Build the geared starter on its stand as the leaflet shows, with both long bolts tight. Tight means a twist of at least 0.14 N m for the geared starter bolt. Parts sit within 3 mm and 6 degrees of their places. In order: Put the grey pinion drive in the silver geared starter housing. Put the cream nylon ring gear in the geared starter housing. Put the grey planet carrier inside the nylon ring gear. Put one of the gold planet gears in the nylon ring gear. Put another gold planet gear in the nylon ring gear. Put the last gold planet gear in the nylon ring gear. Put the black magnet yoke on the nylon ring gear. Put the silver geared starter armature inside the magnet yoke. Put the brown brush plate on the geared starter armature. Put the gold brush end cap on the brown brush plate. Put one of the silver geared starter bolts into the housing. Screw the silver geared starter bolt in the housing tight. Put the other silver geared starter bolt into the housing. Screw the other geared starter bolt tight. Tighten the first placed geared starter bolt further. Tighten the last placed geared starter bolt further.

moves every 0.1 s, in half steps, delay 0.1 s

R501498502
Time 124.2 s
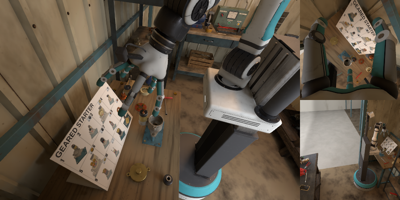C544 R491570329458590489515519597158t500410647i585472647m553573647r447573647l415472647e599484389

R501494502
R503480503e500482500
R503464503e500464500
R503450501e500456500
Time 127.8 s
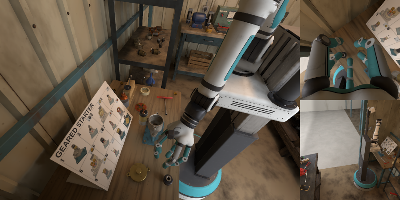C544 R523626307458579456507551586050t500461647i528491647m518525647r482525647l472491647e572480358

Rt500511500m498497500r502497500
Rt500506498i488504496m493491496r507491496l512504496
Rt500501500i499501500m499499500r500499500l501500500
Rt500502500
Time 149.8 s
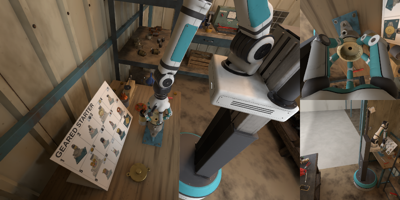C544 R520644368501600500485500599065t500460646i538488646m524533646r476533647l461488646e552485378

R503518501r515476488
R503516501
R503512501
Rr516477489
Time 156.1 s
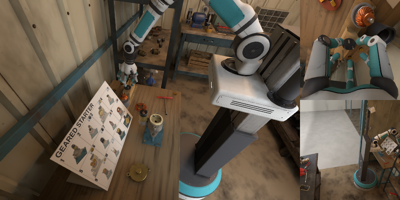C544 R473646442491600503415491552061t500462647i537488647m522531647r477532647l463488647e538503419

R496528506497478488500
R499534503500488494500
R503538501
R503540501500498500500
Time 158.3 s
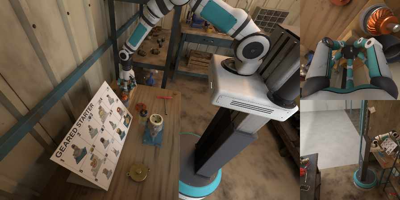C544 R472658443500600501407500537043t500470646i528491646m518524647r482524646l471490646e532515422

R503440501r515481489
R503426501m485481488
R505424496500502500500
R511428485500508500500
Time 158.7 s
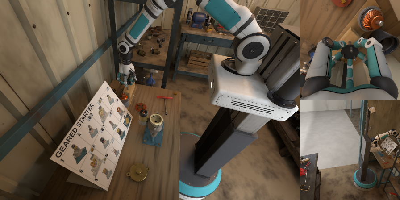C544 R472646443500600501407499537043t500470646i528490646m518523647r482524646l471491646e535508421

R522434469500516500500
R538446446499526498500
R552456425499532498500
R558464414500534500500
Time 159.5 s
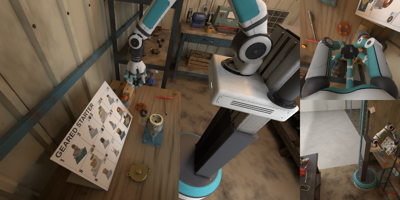C544 R490627415500600501429499571043t500470646i528490646m518523647r482524646l471491646e551485405

R560478413498534501500
R560480413498534501500
R560482413497536499500
R558486414497536499500
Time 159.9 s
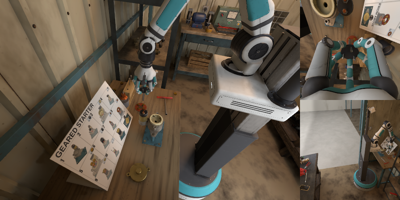C544 R502623396500600501450499586043t500470646i528490646m518523647r482524646l471491646e560477396

R558488414499534498500
R560494413499534498500
R557502418498532501500
R543514437498526501500t500516493i479508490m484482488r515482489l522507489
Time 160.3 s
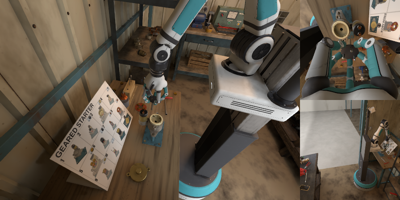C544 R515622376500600501474499596043t500470646i528490646m518523647r482524646l472491646e568473388

R529518460497520499500
R514512481
hold
R503498501500500500500
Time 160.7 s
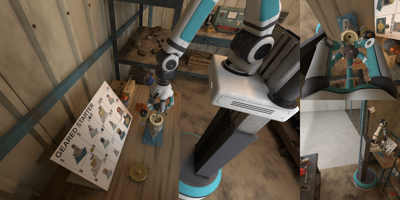C544 R520625369501600500485500599043t500470646i528491646m517524647r482524646l472490646e568473383

hold
hold
R500518500
R501536502500498500500
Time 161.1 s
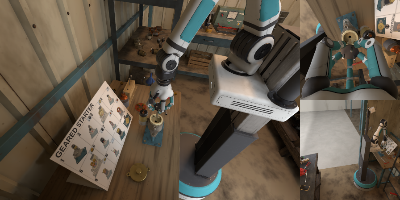C544 R520625369501600501485499599043t500470646i528491646m517524647r482524646l472490646e568473383

R501536502
R503526501
R503520503
R503518503
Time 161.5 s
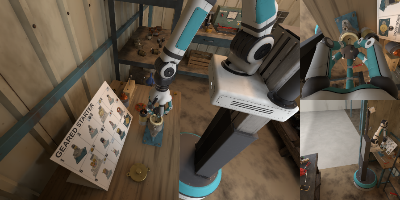C544 R520633369501600501484499599043t500470646i528491646m517524647r482524646l472490646e561477381

R503520501
R503526501
R502536499
R503542501
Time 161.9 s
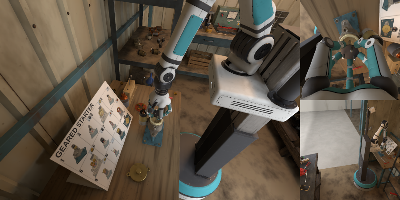C544 R520639369501600501484499599043t500470646i528491646m517524647r482524646l472490646e557481380

R501534502
R501522502
R503510501
Ri479506489r516482488l521508489
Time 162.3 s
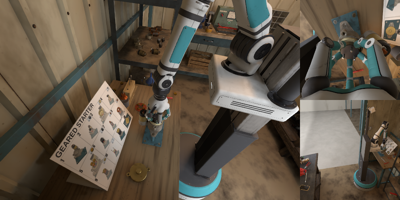C544 R520646369501600501484499599043t500470646i528491646m517524647r482524646l472490646e551486378

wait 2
Rt500508497i489504495m492490495r509491495l511504495
R503500501t500499500i500501500m499500500r500499500l501500500
Ri501500500m500501500r499500500l500499500
Rl500499500
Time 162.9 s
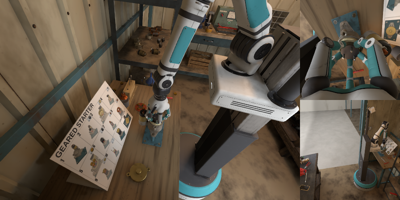C544 R520646369501600501484500599044t500470646i529491646m518524647r482525647l471491646e550486378

Rt500499500i501500500m500501500r500501500l499500500
Rm501501500r500501500
Rt500497500i503499500m502503500r498503500l497499500
Rt500497500i504499500m503504500r498503500l497499500
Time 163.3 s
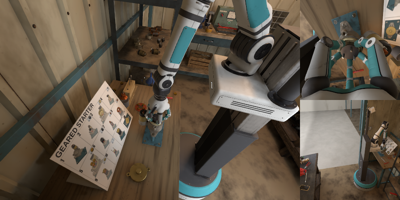C544 R520646368501600501484499599047t500467646i530490646m518525647r481525647l469490647e551486378

Rr498503500l497499500
Rt500500499i504499500m502504501r498503500
Rt500501500l498500500
Rt500501500l498500500
Ri500500501r501500500
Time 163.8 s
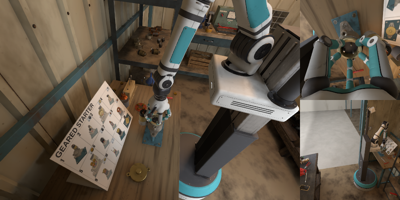C544 R520646368501600501484499599053t500466646i535489646m520527646r478529646l466489646e551486378

R503498503i498500500m502503501r501499500
hold
Rl501500500
Rm499499500
R503498501i498501500
Rm499498500l501500500
hold
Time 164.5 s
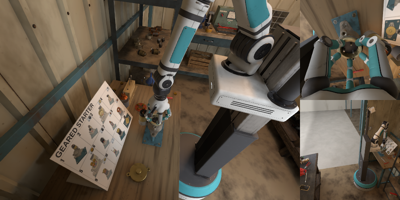C544 R520645369501600501484499599054t500466646i534489646m521529647r479528646l467489646e551486378

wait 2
Ri498501499
hold
R505498502i497501499
Ri499501500
R503496501i501500500
R503478501m499499499
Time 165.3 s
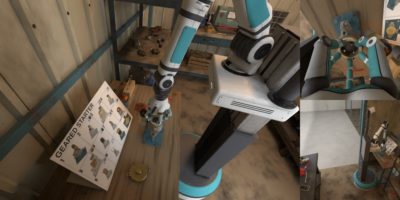C544 R520645369501600501484499599053t500466646i531490646m521528647r479528646l467489646e551486378

R503458503m500501499
R506452509498500505500t500499500l499500500
R510458520496500512500i501499500r500501500
R520476544496500517500
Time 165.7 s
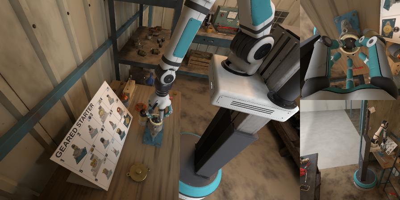C544 R520639369499600500484500599053t500466646i533490646m521528646r479528646l467489646e557481380

R530492568497500519500
R537504586500500506500i501500500
R538510594504500490500
R537514597504498483500
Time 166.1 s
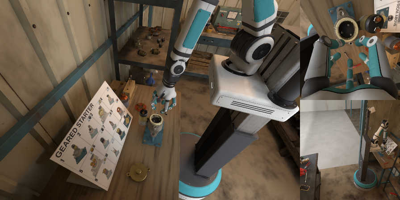C544 R526636382489599498484500599055t500465646i534489646m521529646r479529646l466489646e562476388

R538516599502498484500
R541518600502500488500
R540518598502500495500
R542520597
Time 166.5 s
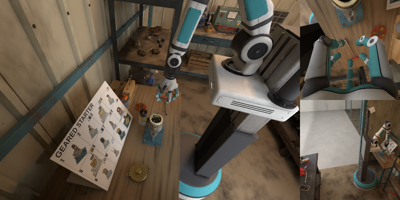C544 R534640403500600499483500599055t500465646i534489646m521529646r479529646l466489646e559478401

R542520597502498499500
R542520597
R538520594
R531514576503500501500
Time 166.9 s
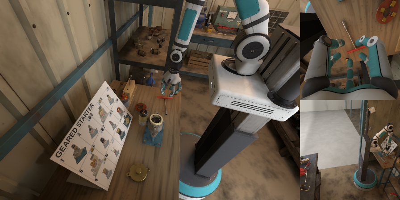C544 R543644423500600500483500598055t500465646i534489646m521529646r479529646l466489646e559481416

R522510554503500503500
R517506543504500505500
R517506541504498505500
R516504539502498506500
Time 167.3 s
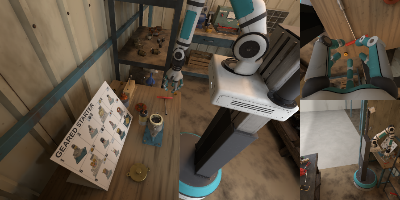C544 R548647436498600502483498598055t500465646i534489646m521529646r479529646l466489646e561484427

R512502534504500505500
R510502530506500504500
R511502528508500503500
R512504525508500503500
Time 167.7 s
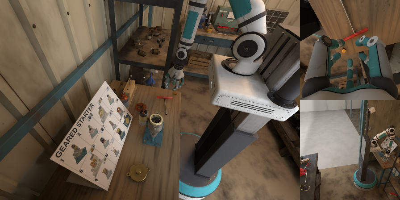C544 R551649444494600504482495598055t500465646i534489646m521529646r479529646l466489646e563485433

R514504523508500503500
R514506523506500504500
R512506523506500504500
R518508538509500507500
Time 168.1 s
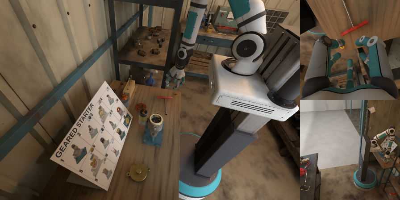C544 R553650449492599509482490598055t500465646i534489646m521529646r479529646l466489646e565486437

R530514563520500511500
R534518573524500512500
R529516560523500510500
R520508537516500507500
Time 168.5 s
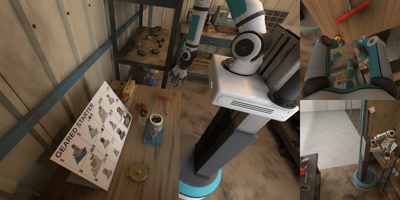C544 R558653463484596523483475595055t500465646i534489646m521529646r479529646l466489646e570492448

R508502514508500503500
hold
R501500497
hold
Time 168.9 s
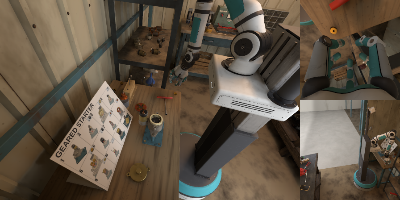C544 R560654466482594527484470594055t500465646i534489646m521529646r479529646l466489646e571493450

hold
hold
R499500498
hold
hold
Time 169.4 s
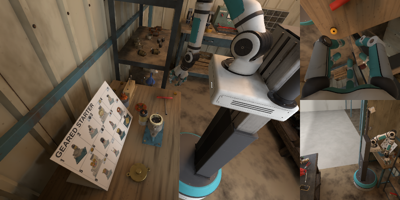C544 R560655466482594528484470594055t500465646i534489646m521529646r479529646l466489646e570494450

hold
R507510491494500496500t500502500i498500500m499498500r502497500l502501500
R512524482485498491500t500506500i495502500m497495500r504495500l506502500
R514536477479496485500t500504500i492503500m495493500r503496500l509503500
R516542476475494482500t500504500i497501500m498497500r503496500l504501500
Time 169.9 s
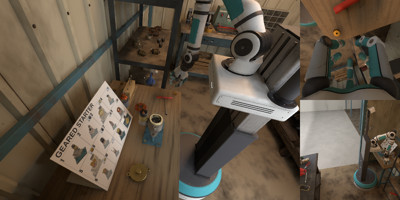C544 R561657464485596523482475595050t500467646i532489646m520527646r481527646l468490646e570495451

R514546477475494482500t500504500i496501500m497497500r503496500l504501500
R513546479478494483500i496501500m498497500
R508542488485496489500t500501499i497501499m498497499r502497499l504501499
R504532494489498494500t500505498i492502497m495493497r505493497l509503497
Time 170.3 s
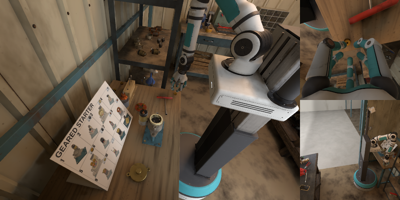C544 R564667459498600505476495597039t500473646i527491646m516523646r484522647l474491646e566503456

R503518497t500501501i499500501m500500501r500499501l500500501
Rt500501500i499500500m499499499r501498499l501500499
Rt500498502i503499502m502502502r498503502l496499502
Rt500499501r499502501
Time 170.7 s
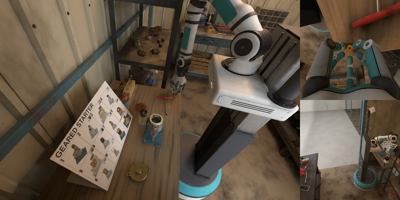C544 R565672458500600500475500597032t500475646i523492646m514520646r486519646l477493646e564508458

R502498499500498500500i501500501
R502500499500490500500m500501500r499501500
R502502499500480500500
R502502499500472500500
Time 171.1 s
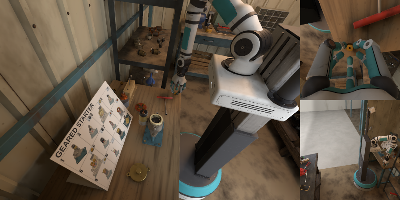C544 R565672458500600500470500595036t500474647i525492647m515521647r485521647l475492647e564508458

R502502499500468500500
R502504499500470500500
R502510499500476500500
R502520499501486502500
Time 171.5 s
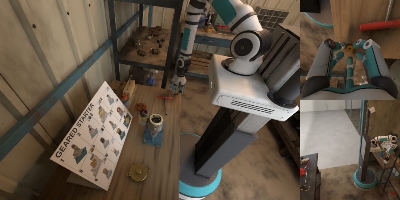C544 R565673458501600500450500587036t500474647i525492647m515521646r485521647l475492647e564509459

R502530499
R500520500
hold
R500500500
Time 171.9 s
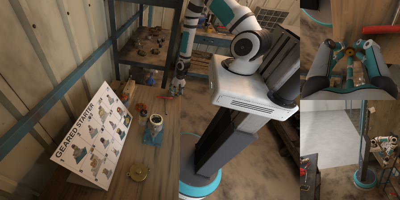C544 R565678458500600500447500585036t500474647i525492647m515521646r485521647l475492647e563513461

hold
R502500499t500502500i498501500m499499500r501499500l502500500
Rt500506500i495502500m497496500r503496500l505501500
hold
Rt500506500i495501500m497496500r503496500l505502500
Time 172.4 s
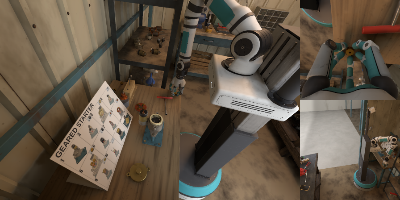C544 R565678458500600500447500585030t500477647i522493647m514519647r486519647l478493647e563513461

Rt500506500i495501500m497496500r503496500l505502500
Rt500506500i495502500m497496500r503496500l505502500
Rt500506500i495502500m497496500r503496500l506502500
Rt500501500i494502500m500499500r503495500l506502500
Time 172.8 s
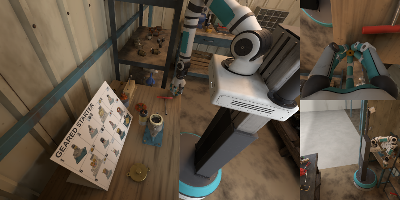C544 R565678458500600500447500585020t500484647i517495647m511515647r489515647l483495647e563513461

Rt500503498i497501498m498497498r502497498l503501498
Rt500506496i493502495m495493495r505494495l507502495
R499498498t500509495i490504493m493491494r506492493l510503493
R495478493t500508496m494491495r506492495l509503495
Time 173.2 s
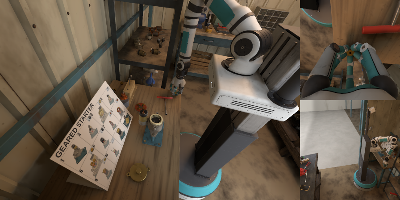C544 R565678458500600500447500585017t500485647i516495647m510515646r490514647l485495647e563513461

R487458484500498500500i490503495
R466446460
R447444438500498500500t500507497i491502495
R439446423
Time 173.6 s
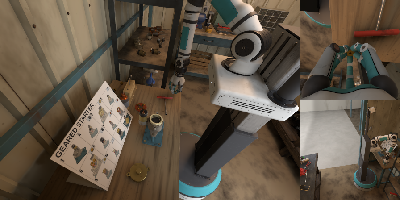C544 R559669452500600500446500584017t500485647i515496646m510515647r490514647l485495646e561506454

R440448416500498500500
R443450413500498500500
R449456417500496500500
R466470443
